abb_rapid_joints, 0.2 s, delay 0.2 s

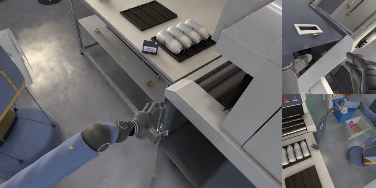R joints 87 44 -73 91 -48 -2 46, 1019 -113 861, 58 61 -54, -22 76 61, 104, tips 0 -64 177, 15 62 178, -15 62 178. Torso joints 351. Camera 964 -605 1643, -5 62 -78, 99 14 5
MoveAbsJ [87.4,44.1,-72.7,91.0,-48.2,-1.6,45.5], vmax, fine, tool0;
g_MoveTo 104.0;
Set_thumb [0.0,-64.3,176.7];
Set_index [15.2,62.2,178.1];
Set_middle [-15.2,62.2,178.1];
Set_torso [351.2];

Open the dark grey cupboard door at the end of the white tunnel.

MoveAbsJ [94.0,34.7,-80.6,76.4,-62.3,2.6,34.8], vmax, fine, tool0;
Set_thumb [0.0,-64.6,176.8];
Set_index [15.2,62.4,178.1];
Set_middle [-15.2,62.4,178.1];
